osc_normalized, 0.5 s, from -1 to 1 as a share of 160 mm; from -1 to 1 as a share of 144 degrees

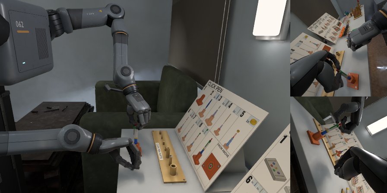R 469 -121 52, 56 -14 -82, 74 52 42, 0, tips 17 41 123, 24 52 124, 6 50 124, -13 51 121. L 476 29 115, -1 -1 -100, -70 71 0, 2, tips 17 -33 107, 25 -58 109, 6 -44 74, -13 -40 66. Base. Camera 503 -678 466, 0 95 -30, 100 1 3

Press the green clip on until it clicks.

[0.000, 0.000, 0.000, 0.000, 0.000, 0.000, 1.00, 0.000, 0.000, 0.000, 0.000, 0.000, 0.000, 0.000, 0.000, 0.000, 0.000, 0.000, 0.000, 0.000, 0.000, 0.007, 0.000, 0.000, 0.000, 1.00, 0.006, -0.018, -0.011, 0.004, 0.016, -0.010, 0.000, 0.007, -0.016, 0.001, 0.000, -0.020, 0.000, 0.000, 0.000]
